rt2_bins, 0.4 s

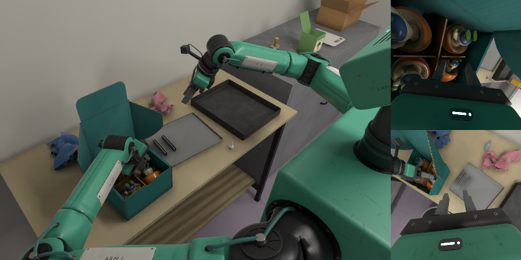R 640 -85 309, 34 33 -88, 65 -76 -3, 35. L 637 122 107, 20 -44 -87, 17 -86 48, 48. Base. Camera 31 467 906, 52 -52 -68, -68 -74 4

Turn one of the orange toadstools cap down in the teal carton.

0 128 128 128 128 128 128 173 129 122 118 128 130 128 143 128 128 128
